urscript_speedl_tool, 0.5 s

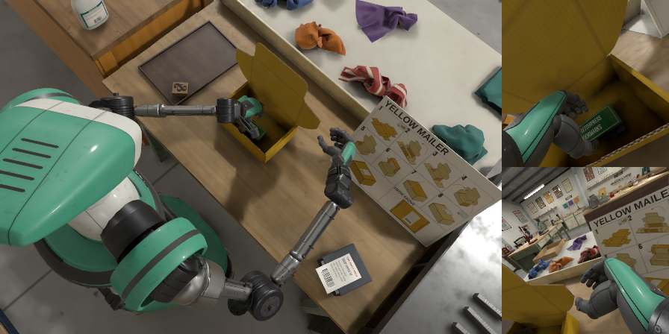R 285 1000 462, -43 47 77, 87 0 49, 29, tips 15 25 124, 22 69 125, 4 69 125, -12 68 121, -28 70 109. L 61 1133 569, 0 100 0, -70 0 -72, 59, tips 15 -8 124, 22 -80 126, 4 -84 125, -13 -81 122, -28 -82 109. Base. Camera 1183, 5 94 34, 100 -5 0

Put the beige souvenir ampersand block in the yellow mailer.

speedl(in_tool([0.000, 0.000, 0.000, 0.00, 0.00, 0.00]), a=5) # right
rq_move(179) # right
set_thumb([0.000, 0.000, 0.000]) # right
set_index([0.000, 0.000, 0.000]) # right
set_middle([0.000, 0.000, 0.000]) # right
set_ring([0.000, 0.000, 0.000]) # right
set_little([0.000, 0.000, 0.000]) # right
speedl(in_tool([-0.104, 0.036, -0.119, 0.00, 0.00, -0.28]), a=5) # left
rq_move(97) # left
set_thumb([0.000, -0.002, 0.000]) # left
set_index([-0.002, -0.005, -0.002]) # left
set_middle([0.000, 0.003, 0.000]) # left
set_ring([0.000, -0.007, 0.000]) # left
set_little([0.000, -0.007, 0.000]) # left
set_base([0.000, 0.000, 0.000])
